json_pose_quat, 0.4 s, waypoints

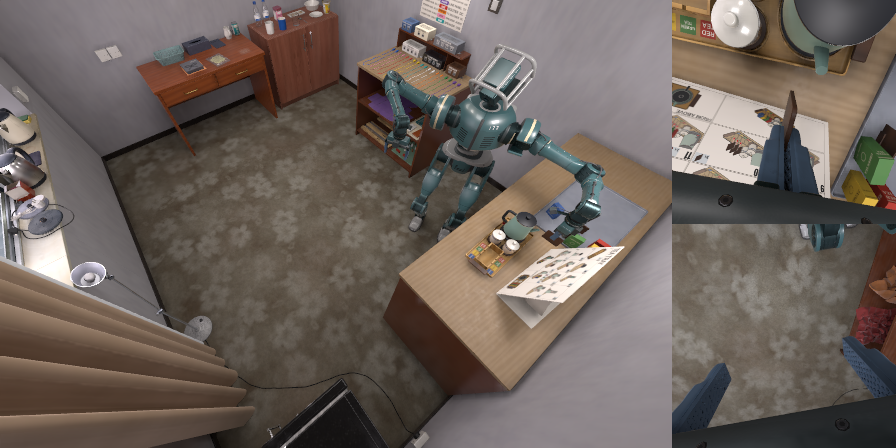R 325 -342 204, 0 0 -100, 0 100 0, 110. L 446 502 184, 1 1 -100, -93 37 0, 3. Base. Camera 1489 2 1298, -45 -30 -84, -52 86 -3
{"right": {"position": [0.325, -0.342, 0.204], "rotation": [0.000, -0.001, 1.000, 0.000], "gripper": 0.110}, "left": {"position": [0.446, 0.502, 0.184], "rotation": [0.005, -0.562, 0.827, 0.002], "gripper": 0.003}, "base": [0.000, 0.000, 0.000]}

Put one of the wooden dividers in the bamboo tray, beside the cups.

{"left": {"position": [0.537, 0.369, 0.155], "rotation": [0.003, -0.569, 0.822, -0.001], "gripper": 0.000}}
